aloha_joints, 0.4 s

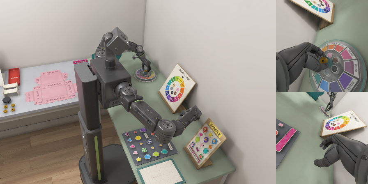R joints 87 85 -100 110 117 -54 -58, 418 -324 117, 0 0 -100, 35 94 0, 45, tips 12 11 105, 20 68 105, 5 68 105, -8 34 55, -18 33 50. L joints 85 67 -109 78 129 -47 -69, 523 373 49, -1 2 -100, -52 85 2, 17, tips 15 -25 104, 21 -53 105, 4 -55 105, -9 -36 47, -18 -35 43. Torso joints 730. Base. Camera -395 -1152 1265, 38 67 -64, 89 -45 5
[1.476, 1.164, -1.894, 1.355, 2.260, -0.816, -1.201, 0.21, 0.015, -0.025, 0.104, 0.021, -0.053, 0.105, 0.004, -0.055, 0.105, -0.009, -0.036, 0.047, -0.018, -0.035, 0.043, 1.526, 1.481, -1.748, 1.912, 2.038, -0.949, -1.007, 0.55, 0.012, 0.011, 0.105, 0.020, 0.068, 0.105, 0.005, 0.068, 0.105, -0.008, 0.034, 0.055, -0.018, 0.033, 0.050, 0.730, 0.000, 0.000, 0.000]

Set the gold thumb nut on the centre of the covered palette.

[1.396, 0.910, -1.797, 0.911, 2.361, -1.384, -1.924, 0.02, 0.011, -0.040, 0.099, 0.019, -0.047, 0.103, 0.004, -0.044, 0.101, -0.009, -0.036, 0.047, -0.018, -0.035, 0.042, 1.526, 1.480, -1.748, 1.911, 2.038, -0.949, -1.006, 0.55, 0.012, 0.010, 0.105, 0.020, 0.069, 0.105, 0.005, 0.068, 0.105, -0.008, 0.035, 0.055, -0.018, 0.033, 0.050, 0.730, 0.000, 0.000, 0.001]
